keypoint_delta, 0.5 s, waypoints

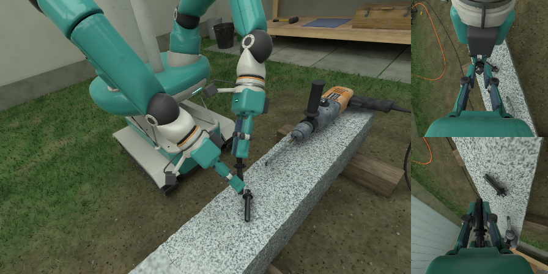R 14 381 304, 58 77 -25, -30 49 82, 13. L 32 319 347, -26 78 -57, -30 49 82, 17. Camera 762, -9 61 79, 99 15 0

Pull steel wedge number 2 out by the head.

R500502499495506509503493488 L501498501494507513504491487
